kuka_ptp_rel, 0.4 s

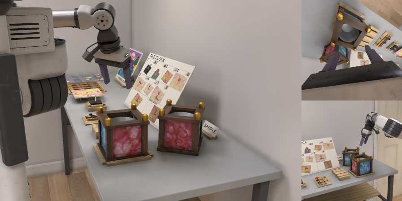R joints -98 106 67 138 80 86 121, 574 146 259, 31 13 -94, -26 96 5, 79. Torso joints 621. Base. Camera -47 -663 504, 66 69 -29, 73 -69 1

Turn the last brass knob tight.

END
